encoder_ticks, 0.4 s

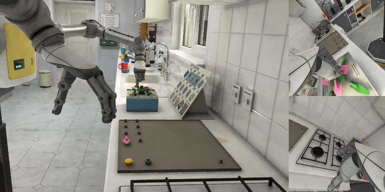R joints 66 108 -70 101 -88 48 -155, 547 -525 303, 0 0 -100, 98 -18 0, 104, tips 9 -10 133, 25 112 135, 6 113 135, -11 113 131. L joints 60 86 -71 86 136 -64 -80, 567 488 148, 0 -2 -100, -19 98 -2, 0, tips 17 -40 135, 17 -58 136, 7 -49 68, -11 -47 60. Torso joints 849. Base. Camera 712 -1043 479, -6 97 -25, 100 7 3
2796,3281,1255,3197,1046,2599,283,104,9,-10,133,25,112,135,6,113,135,-11,113,131,2728,3028,1241,3028,3596,1317,1137,0,17,-40,135,17,-58,136,7,-49,68,-11,-47,60,849,0,0,2048

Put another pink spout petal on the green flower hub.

2796,3282,1255,3198,1046,2598,283,104,9,-10,133,25,112,135,7,113,135,-11,113,131,2731,3004,1238,2995,3593,1286,1147,0,17,-56,129,21,-43,130,7,-48,68,-11,-47,60,849,0,0,2048
